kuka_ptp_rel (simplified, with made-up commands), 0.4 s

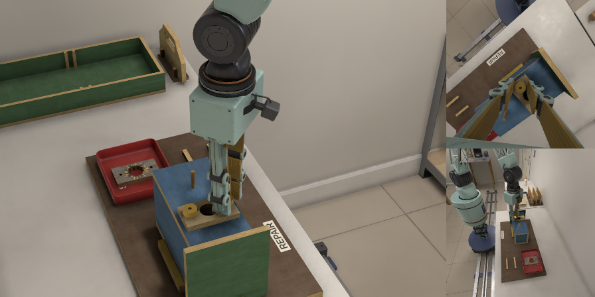R joints 41 27 128 0 25 6, 465 -375 205, 0 0 -100, 73 69 0, 35. Torso joints 163. Camera 834 547 1094, -29 -73 -62, -93 37 0

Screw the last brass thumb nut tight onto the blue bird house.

PTP_REL {A1 0.00, A2 -0.03, A3 0.06, A4 -0.20, A5 -0.10, A6 -35.15}
